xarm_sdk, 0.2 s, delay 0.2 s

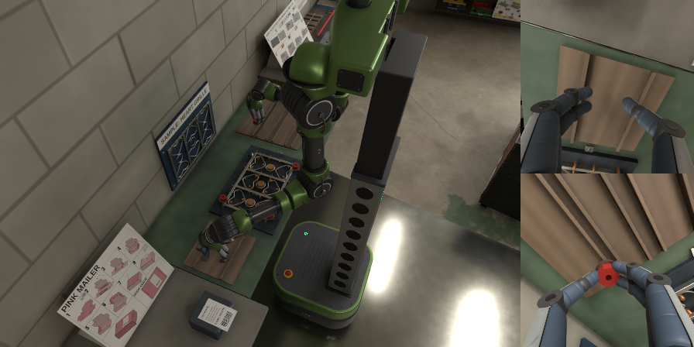R 504 -292 877, -4 2 -100, -86 51 5, 18, tips 0 -18 144, 12 15 146, -12 17 146. L 333 459 870, 0 0 -100, 99 17 0, 41, tips 0 30 145, 12 -29 147, -12 -29 147. Base. Camera -174 1029 2211, 29 -58 -76, -91 -42 -4
right.set_servo_cartesian([504.4, -291.7, 877.0, 177.2, -0.2, -120.5])
right.set_gripper_position(118)
right.move_thumb(0.0, -18.3, 143.9)
right.move_index(11.5, 15.4, 146.5)
right.move_middle(-11.5, 17.3, 146.1)
left.set_servo_cartesian([332.7, 458.9, 870.0, 179.8, -0.1, 99.9])
left.set_gripper_position(279)
left.move_thumb(0.0, 29.5, 145.1)
left.move_index(11.5, -28.8, 146.9)
left.move_middle(-11.5, -29.1, 146.6)
base.move(0.0, 0.0, 0.0)

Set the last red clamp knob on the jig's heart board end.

right.set_servo_cartesian([464.3, -164.9, 875.9, 176.8, 0.2, -93.5])
right.set_gripper_position(20)
right.move_thumb(0.0, 7.1, 131.3)
right.move_index(11.5, -7.5, 136.1)
right.move_middle(-11.5, -4.6, 137.1)
left.set_servo_cartesian([332.6, 459.0, 870.0, 179.8, -0.1, 99.9])
left.set_gripper_position(280)
left.move_thumb(0.0, 28.8, 145.1)
left.move_index(11.5, -28.3, 147.0)
left.move_middle(-11.5, -28.6, 146.5)
base.move(0.0, 0.1, 0.0)
